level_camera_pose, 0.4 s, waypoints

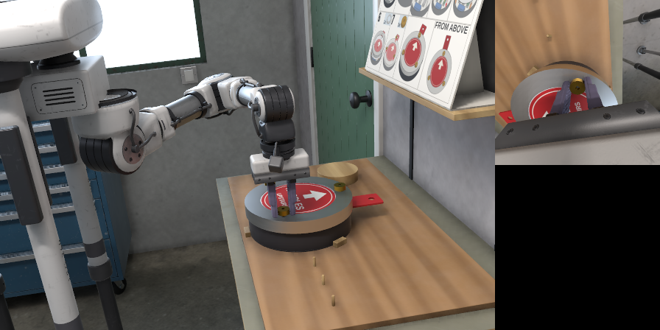R 29 462 950, 0 100 0, -99 0 -13, 25. Base. Camera 564, -3 35 94, 100 10 0
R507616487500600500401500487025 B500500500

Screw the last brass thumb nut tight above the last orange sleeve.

R507615488501600500433500574020
